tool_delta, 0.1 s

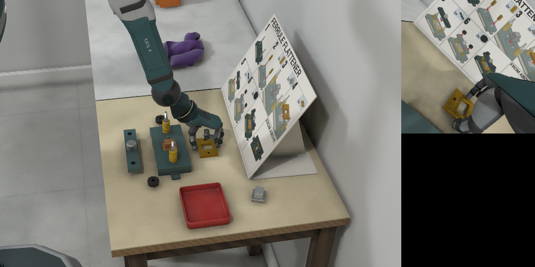R 37 1114 1302, 0 100 0, 98 0 19, 32, tips 15 14 125, 15 79 126, 7 44 63. Base. Camera 1129, 1 64 77, 100 -2 0

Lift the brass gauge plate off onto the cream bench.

R500500501500500500507t500494500i500506500m500499503
